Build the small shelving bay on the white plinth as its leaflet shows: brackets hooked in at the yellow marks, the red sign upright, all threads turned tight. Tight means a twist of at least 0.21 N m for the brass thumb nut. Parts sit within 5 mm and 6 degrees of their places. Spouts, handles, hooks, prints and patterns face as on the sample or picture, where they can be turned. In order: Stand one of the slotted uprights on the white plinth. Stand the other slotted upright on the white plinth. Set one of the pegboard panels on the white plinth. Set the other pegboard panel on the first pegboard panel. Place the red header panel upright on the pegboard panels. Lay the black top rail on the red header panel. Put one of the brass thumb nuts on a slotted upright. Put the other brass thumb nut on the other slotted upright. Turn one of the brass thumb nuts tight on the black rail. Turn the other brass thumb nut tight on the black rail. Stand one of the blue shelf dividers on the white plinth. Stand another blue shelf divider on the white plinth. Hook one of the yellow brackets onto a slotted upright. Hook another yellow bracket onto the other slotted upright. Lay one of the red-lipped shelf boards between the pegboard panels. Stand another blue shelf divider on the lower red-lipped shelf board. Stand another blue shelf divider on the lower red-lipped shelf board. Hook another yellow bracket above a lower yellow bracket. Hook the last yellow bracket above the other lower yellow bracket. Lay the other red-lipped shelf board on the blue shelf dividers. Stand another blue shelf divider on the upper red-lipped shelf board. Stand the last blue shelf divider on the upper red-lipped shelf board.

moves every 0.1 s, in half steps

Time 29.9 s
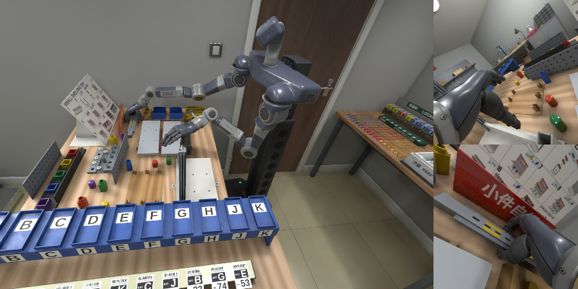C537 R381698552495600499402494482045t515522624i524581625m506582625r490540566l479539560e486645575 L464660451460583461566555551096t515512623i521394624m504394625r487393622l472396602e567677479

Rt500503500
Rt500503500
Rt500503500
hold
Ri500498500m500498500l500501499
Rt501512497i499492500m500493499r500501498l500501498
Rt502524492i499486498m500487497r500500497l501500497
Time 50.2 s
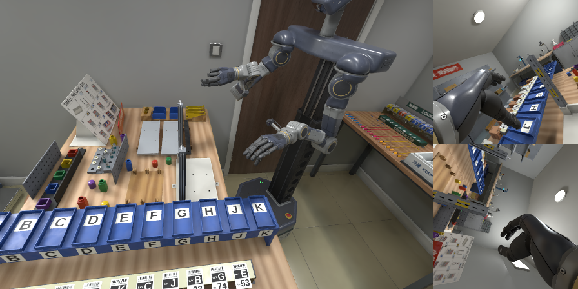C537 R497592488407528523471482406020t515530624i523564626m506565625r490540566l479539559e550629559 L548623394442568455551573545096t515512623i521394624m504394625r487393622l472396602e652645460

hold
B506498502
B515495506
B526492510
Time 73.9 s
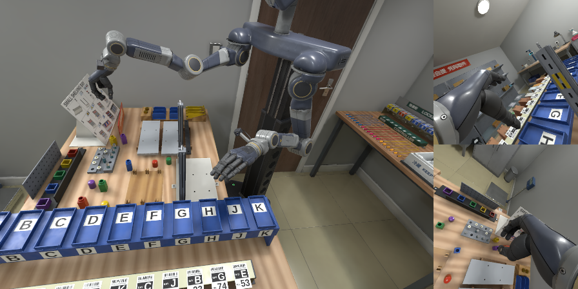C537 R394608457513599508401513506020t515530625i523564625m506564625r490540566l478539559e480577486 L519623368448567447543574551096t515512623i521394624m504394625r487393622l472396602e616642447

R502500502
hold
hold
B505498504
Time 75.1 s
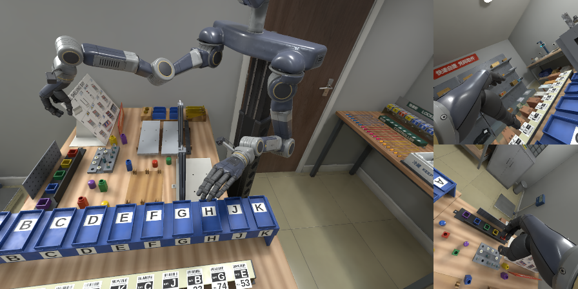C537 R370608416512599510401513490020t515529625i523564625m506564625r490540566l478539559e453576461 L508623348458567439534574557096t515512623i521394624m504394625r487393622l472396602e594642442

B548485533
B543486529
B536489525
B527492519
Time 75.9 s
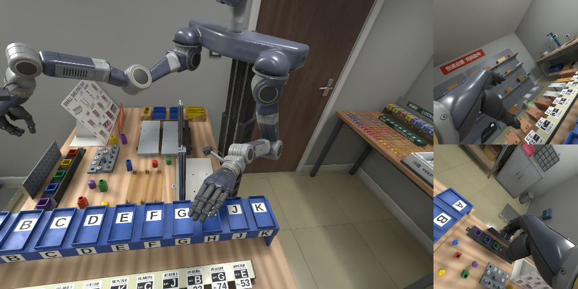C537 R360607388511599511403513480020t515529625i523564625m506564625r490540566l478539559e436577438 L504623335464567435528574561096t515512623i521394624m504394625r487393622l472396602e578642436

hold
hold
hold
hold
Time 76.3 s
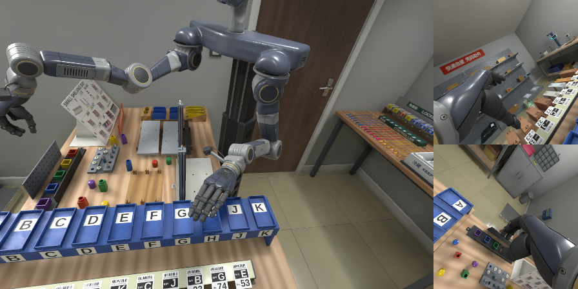C537 R360608388511599511403513480020t515529625i523564625m506564625r490540566l478539559e436576439 L504623334464567435528574561096t515512623i521394624m504394625r487393622l472396602e577642436

hold
L502498505500500500500
hold
hold
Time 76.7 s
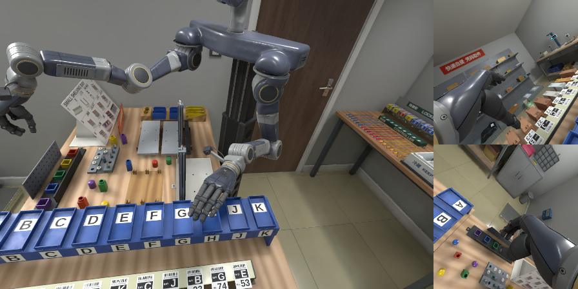C537 R360607388511599511403513480020t515529625i523564625m506564625r490540566l478539559e436577438 L504623335464567435528574561096t515512623i521394624m504394625r487393622l472396602e577642436

R501508503e497504503 L501508503e496510499
R501522503e497520503 L501524503e496524499
R501536503e497534501 L501536503e498538499
R500542504e497540501 L501542503e498542499
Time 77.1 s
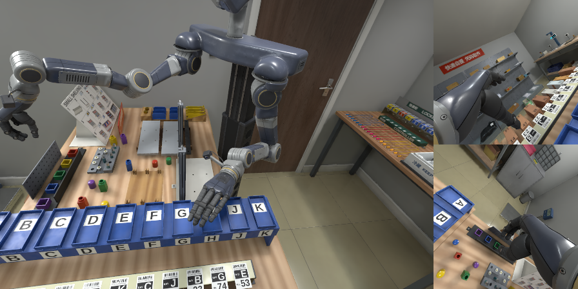C537 R360614388511599511403513480020t515529625i523564625m506564625r490540566l478539559e436581438 L504629334464567435528574561096t515512623i521394624m504394625r487393622l472396602e577647436

R503538503e497538501 L501538503e496544500
R503526503e497526501 L501526503e494534500
hold
hold
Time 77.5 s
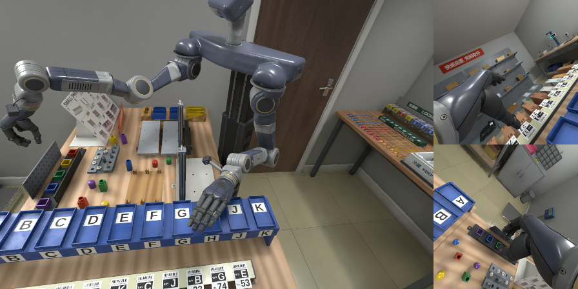C537 R360618388511599511403513480020t515529625i523564625m506564625r490540566l478539559e436587438 L504634334464567435528574561096t515512623i521394624m504394625r487393622l472396602e577653436

hold
hold
hold
R488510515 L501500503
R474522528498500499500
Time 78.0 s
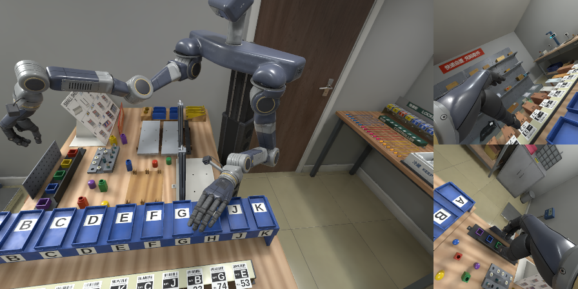C537 R359619389511599511403513480020t515529625i523564625m506564625r490540566l478539559e435588439 L504634334464567435528574561096t515512623i521394624m504394625r487393622l472396602e577653436

R456538541496500499500
R444552549496500500500
R440562554495500502500
R439566551495500507500
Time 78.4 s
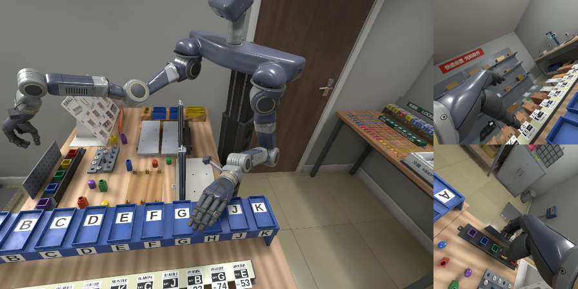C537 R347630398511599508403512480020t515529625i523564625m506564625r490540566l478539559e430594443 L504634334464567435528574561096t515512623i521394624m504394625r487393622l472396602e577653436

R440568550495500509500
R444572551494502510500
R446572552494502515500
R447574553493502517500
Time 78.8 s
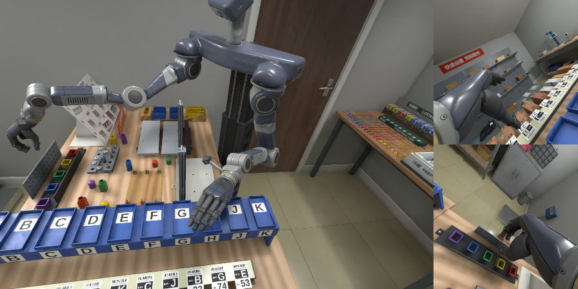C537 R334646409503600504402504480020t515529625i523565625m506564625r490540566l478539559e426604450 L504634334464567435528574561096t515512623i521394624m504394625r487393622l472396602e577653436

R450574556493502519500
R454574557493502523500
R461568556492504525500
R469562552493504523500e512548524
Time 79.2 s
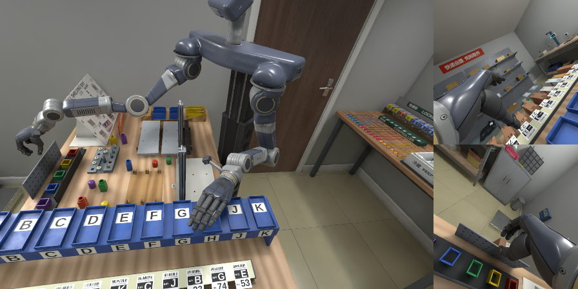C537 R323662421488599499402488483020t515529625i523565625m506564625r490540566l478539559e427617457 L503634335464567435528574561096t515512623i521394624m504394625r487393622l472396602e577653436

R482548536496502516500
R492534521496500509500
R498518510
hold
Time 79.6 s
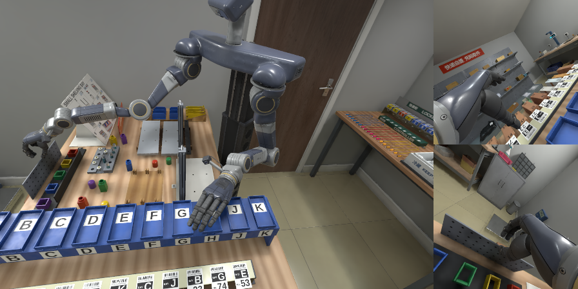C537 R319671426480598496404479484020t515529625i523565625m506564625r490540566l478539559e428622460 L504634335464567435528574561096t515512623i521394624m504394625r487393622l472396602e577653436

hold
hold
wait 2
R504496500
hold
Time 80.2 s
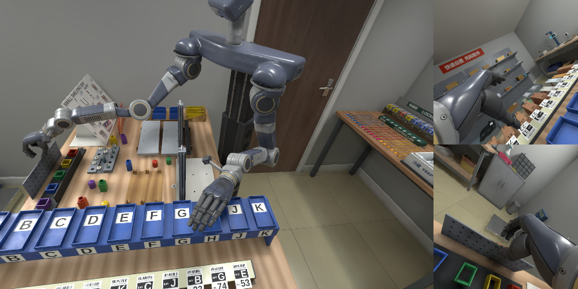C537 R320670426480598496404479484020t515529625i523565625m506564625r490540566l478539559e429622460 L503634335464567435528574561096t515512623i521394624m504394625r487393622l472396602e577653436

hold
R504498501
hold
R502500501
R502514501500502500500
R504528501
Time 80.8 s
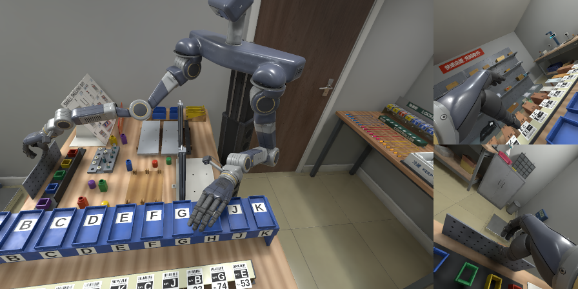C537 R320672425480598497403479484020t515529625i523565625m506564625r490540566l478539559e428622460 L504634334464567435528574561096t515512623i521394624m504394625r487393622l472396602e577653436

R503534503
R503530503
R504528501
R504524501
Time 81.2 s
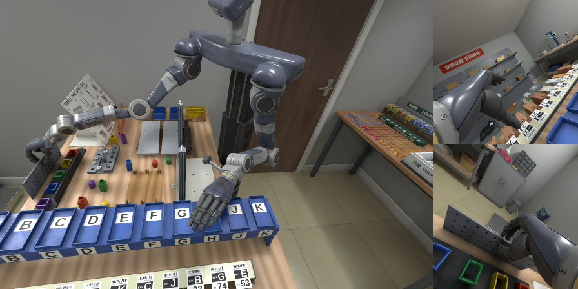C537 R320679425480598497403479485020t515529625i523565625m506564625r490540566l478539559e427622462 L503634335464567435528574561096t515512623i521394624m504394625r487393622l472396602e577653436

R504512501
hold
hold
Rt500505500i500497501m500496500
R501498503t500506500m500495500
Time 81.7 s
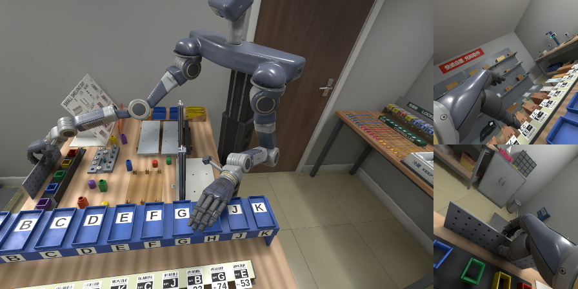C537 R320681425480598497403479484019t515530625i523564625m506564625r490540566l478539559e427622463 L504634334464567435528574561096t515512623i521394624m504394625r487393622l472396602e577653436

Rt500506500i500496500m500495500
Rt500506500i500493500m500495500
R504498501t500505500m500495500
Rt500505500i500494500m500495500
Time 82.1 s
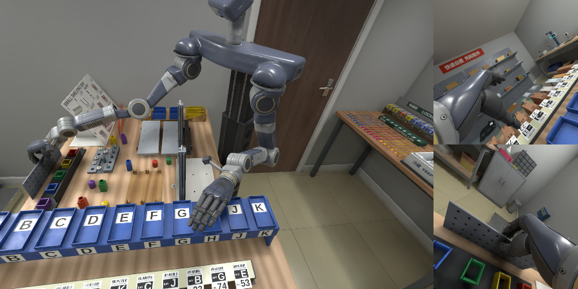C537 R320681425480598497403479485005t515538625i524558626m506557626r490540566l478539559e426622463 L503634335464567435528574561096t515512623i521394624m504394625r487393622l472396602e577653436

Rt500506500i500493500m500494500
Rt500506498i500496499m500497499
Rt501517493i498492496m499493496r500500498l500500498
Rt503527487i497488493m499489493r500500497l501500497
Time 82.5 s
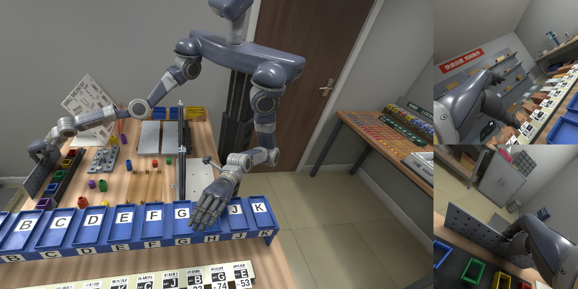C537 R320681425480598497403479485000t515539625i524554627m506554626r490540566l478539559e426622463 L504634335464567435528574561096t515512623i521394624m504394625r487393622l472396602e577653436

Rt504530486i497487493m499488493
Ri497486493m499487492r500500497l501501497
Ri496485494m499486493r500500497
Rl500501498
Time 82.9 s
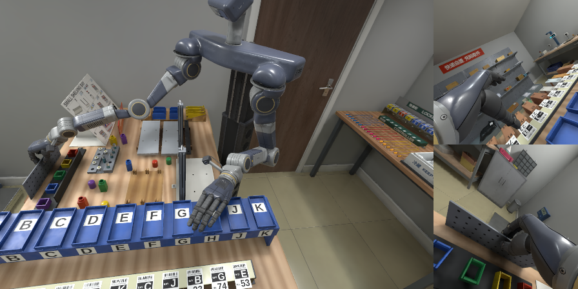C537 R320681425480598497403480484000t515541624i524554625m507554625r490540562l479540555e426622463 L503634334464567435528574561096t515512623i521394624m504394625r487393622l472396602e577653436

Rr500500497l500500498
hold
Rm496487493r500501497l500501498
Rl502499503
Rl502499503
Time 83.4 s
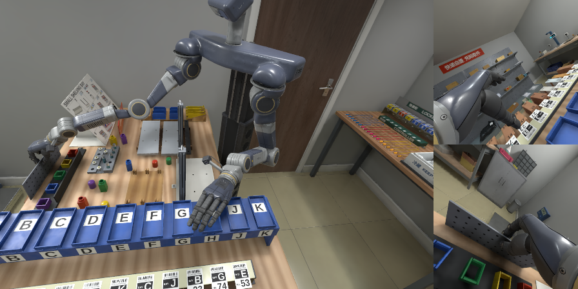C537 R320681425480598497403479484000t516541624i523554626m509554625r491541558l479540553e426622463 L503634334464567435528574561096t515512623i521394624m504394625r487393622l472396602e577653436

hold
Rl501498502
hold
Rl501498502
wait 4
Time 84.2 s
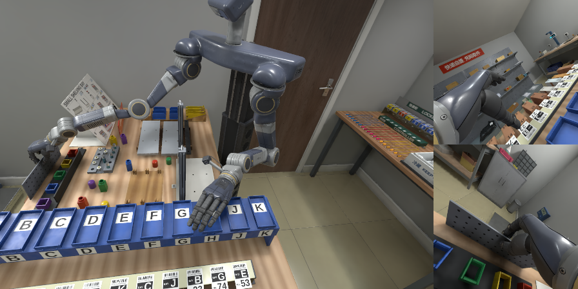C537 R320681425480598497403479484000t516541624i523554626m509554625r491541558l480537557e426622463 L503634334464567435528574561096t515512623i521394624m504394625r487393622l472396602e577653436

R504482501
R504466501
R503446493
R505430482503498499500
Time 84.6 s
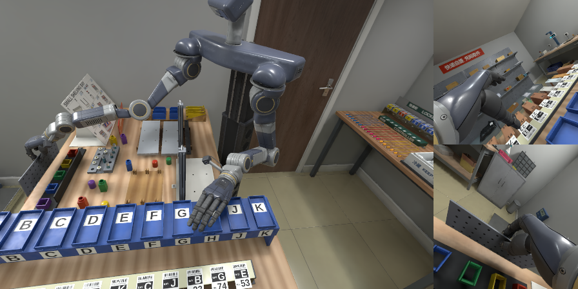C537 R320673424480598497403480484000t516541624i523554626m509554625r491541558l480537557e428622461 L503634335464567435528574561096t515512623i521394624m504394625r487393622l472396602e577653436

R507414471503496499500
R510408459503496497500
R513406456503494497500
R517404457503494497500
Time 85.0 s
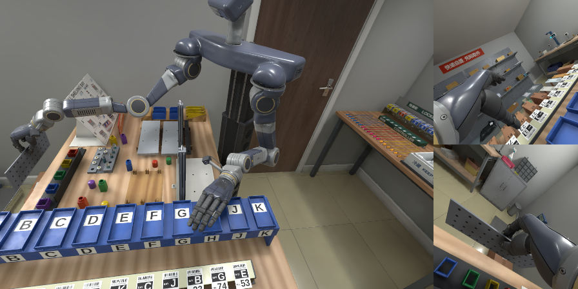C537 R322654415482598499404482480000t516541624i523554626m509554625r491541558l480537557e428615455 L503634334464567435528574561096t515512623i521394624m504394625r487393622l472396602e577653436

R522406459501496496500
R526406461501496496500e502450468
R530406462503494497500
R533406464503494497500
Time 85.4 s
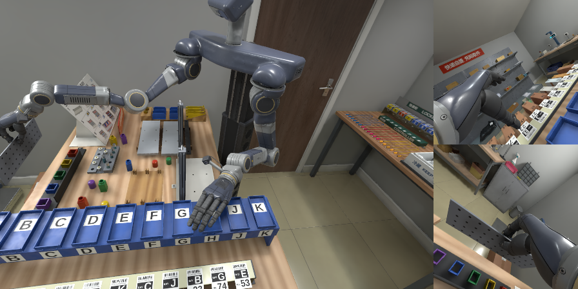C537 R327634406484599500404485476000t516541624i523554626m509554625r491541558l480537557e429606449 L504634334464567435528574561096t515512623i521394624m504394625r487393622l472396602e577653436

R537408465503494497500
R540410468501494496500
R544412470501494496500
R548412471503496497500
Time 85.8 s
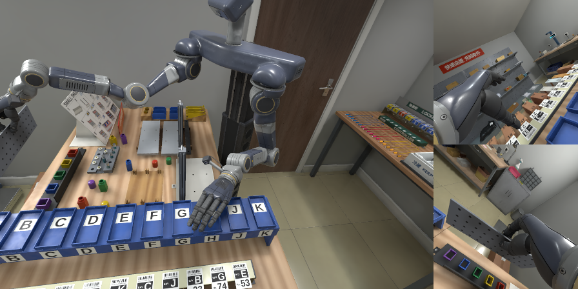C537 R336615399487599501405488472000t516541624i523554626m509554625r491541558l480537557e430597444 L503634334464567435528574561096t515512623i521394624m504394625r487393622l472396602e577653436

R553412473503496497500
R554414476503494497500
R555420479
R552430482501496498500
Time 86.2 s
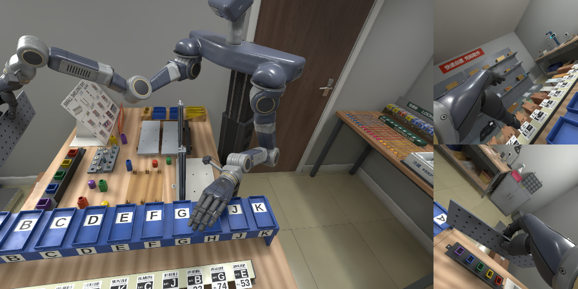C537 R348597393488599503406490469000t516541624i523554626m509554625r491541558l480537557e434588439 L504634334464567435528574561096t515512623i521394624m504394625r487393622l472396602e577653436

R541446488501496498500e516466487
R526464493
R514482497501500498500
R504494501501500498500
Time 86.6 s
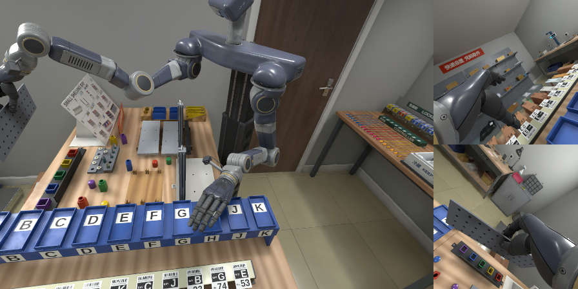C537 R353591391489599503406491467000t516541624i523554626m509554625r491541558l480537557e437583437 L504634334464567435528574561096t515512623i521394624m504394625r487393622l472396602e577653436

R500498504
hold
hold
hold
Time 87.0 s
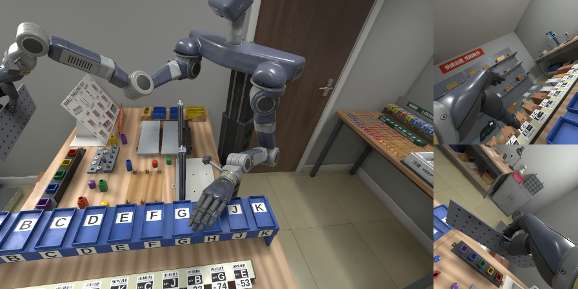C537 R352591392490599503406491467000t516541624i523554626m509554625r491541558l480537557e437583437 L504634334464567435528574561096t515512623i521394624m504394625r487393622l472396602e577653436

R503498503
hold
hold
B498502499
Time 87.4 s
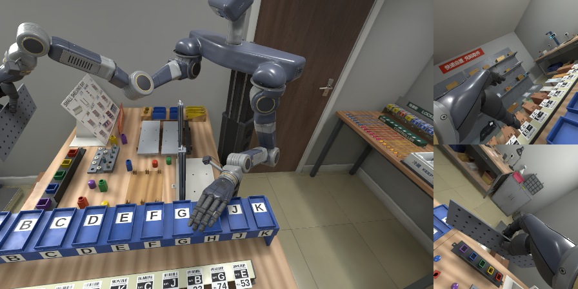C537 R352591392490599503406491467000t516541624i523554626m509554625r491541558l480537557e437583437 L504634334464567435528574561096t515512623i521394624m504394625r487393622l472396602e577653436

B494506497
R505498504 B487513494
B479520491
B472527488
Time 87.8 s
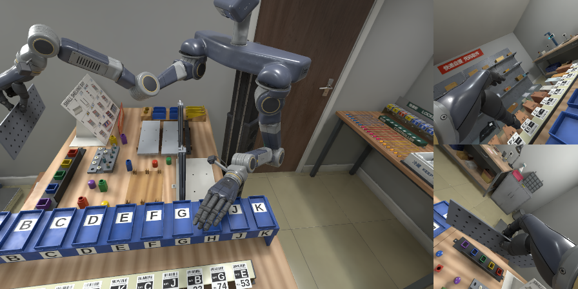C537 R359592396490599503405492469000t516541624i523554626m509554625r491541558l480537557e444583439 L509634336463567436530574560096t515512623i521394624m504394625r487393622l472396602e584653436

B467533486
B462538484
B458542482
B455544481
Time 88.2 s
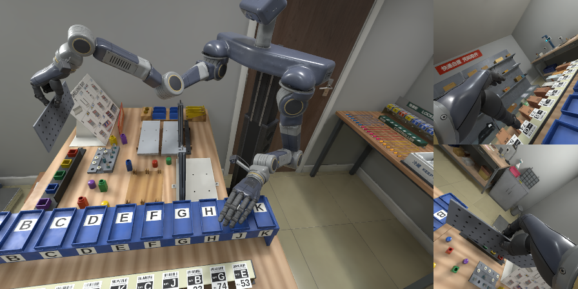C537 R380592407490599504404491474000t516541624i523554626m509554625r491541558l480537557e465583445 L526634339459567438533574559096t515512623i521394624m504394625r487393622l472396602e605653435

B454546480
B453548479
B452548479
B453547479
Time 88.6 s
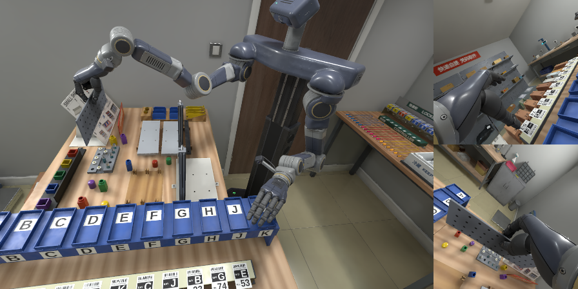C537 R405591418490599505402491480000t516541624i523554626m509554625r491541558l480537557e491583451 L547634341456567441536574556096t515512623i521394624m504394625r487393622l472396602e631653432

B456545480
B459542482
B462537484
B467532486
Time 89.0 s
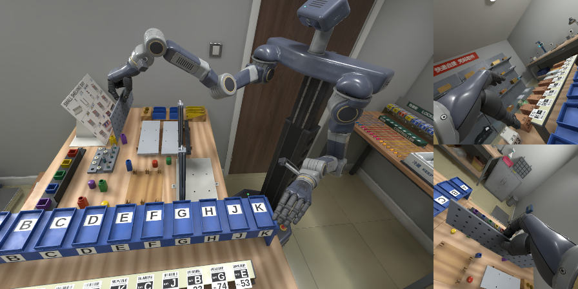C537 R427591426490599505401491485000t516541624i523554626m509554625r491541558l480537557e516583455 L564634341452567443539574554096t515512623i521394624m504394625r487393622l472396602e653653428

B474526488
R497498506 B480520491
B486513494
B493506497
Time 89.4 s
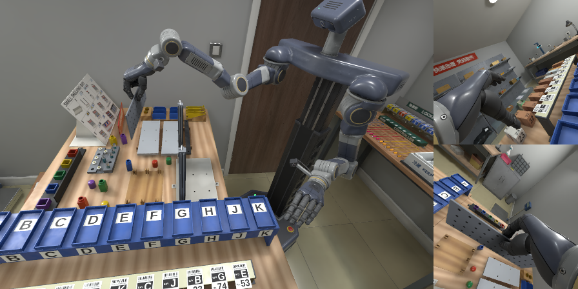C537 R437591430490599505401491488000t516541624i523554626m509554625r491541558l480537557e528583457 L572634342451567444541574553096t515512623i521394624m504394625r487393622l472396602e665653426

hold
hold
hold
hold
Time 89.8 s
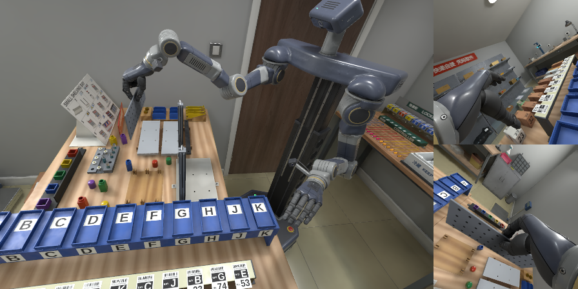C537 R435592430491599505401491488000t516541624i523554626m509554625r491541558l480537557e528583457 L571634342451567444541574553096t515512623i521394624m504394625r487393622l472396602e665653426

hold
hold
hold
hold
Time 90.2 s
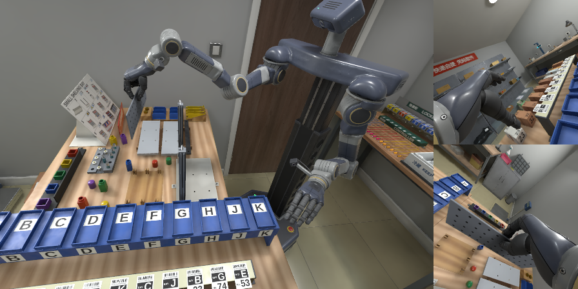C537 R436591430491599505401491488000t516541624i523554626m509554625r491541558l480537557e529583457 L572634342451567444541574553096t515512623i521394624m504394625r487393622l472396602e666653426

hold
R519490497498498502500
R540478490
R563464484495496503500
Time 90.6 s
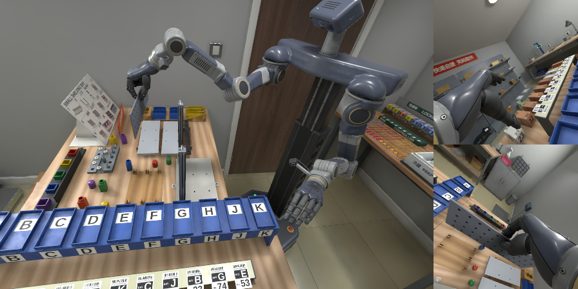C537 R441589428490599504401490487000t516541624i523554626m509554625r491541558l480537557e531584455 L571634342451567444541574553096t515512623i521394624m504394625r487393622l472396602e665653426

R578454482493494503500
R592462484493494503500
R601472488496496501500
R605482490496496499500
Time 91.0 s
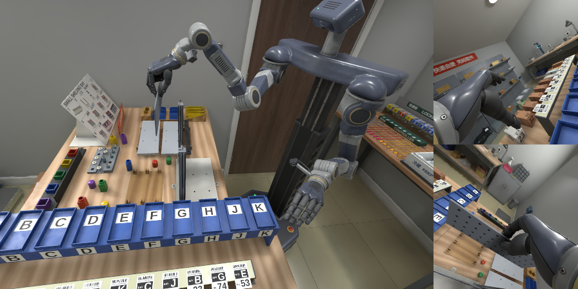C537 R461582424487599499402487484000t516541624i523554626m509554625r491541558l480537557e542590447 L572634342451567444541574553096t515512623i521394624m504394625r487393622l472396602e666653426

R601486491
R584494493e552522480
R563504496500500500500e541520486
R539514498e527522494
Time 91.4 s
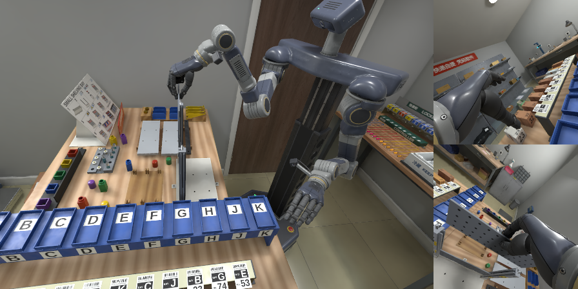C537 R478582422486599497402486483000t516541624i523554626m509554625r491541558l480537557e553595443 L572634342451567444541574553096t515512623i521394624m504394625r487393622l472396602e665653426

R518522501
R506526503
R501524504
R501512504
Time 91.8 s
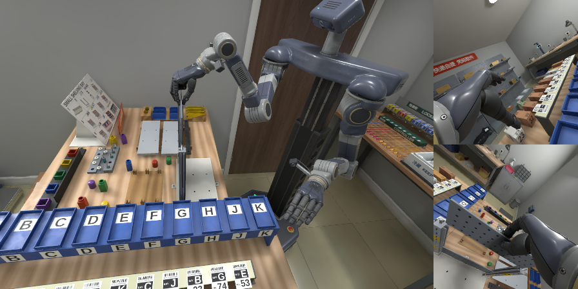C537 R479587423487599498402487483000t516541624i523554626m509554625r491541558l480537557e555600443 L572634342451567444541574553096t515512623i521394624m504394625r487393622l472396602e665653426

hold
hold
hold
hold
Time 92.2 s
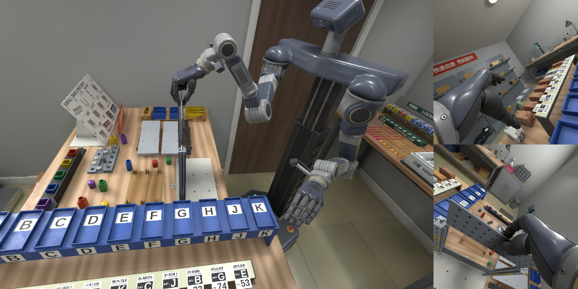C537 R479587422487599498402487483000t516541624i523554626m509554625r491541558l480537557e556601443 L572634342451567444541574553096t515512623i521394624m504394625r487393622l472396602e665653426

R499498504
hold
hold
hold
R500504502500498498500
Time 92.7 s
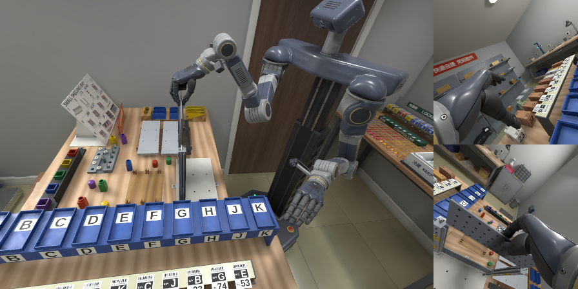C537 R479587423487599498402487483000t516541624i523554626m509554625r491541558l480537557e555601443 L572634342451567444541574553096t515512623i521394624m504394625r487393622l472396602e665653426

R500508502503498496500
R500512502
R501514504
R501516504
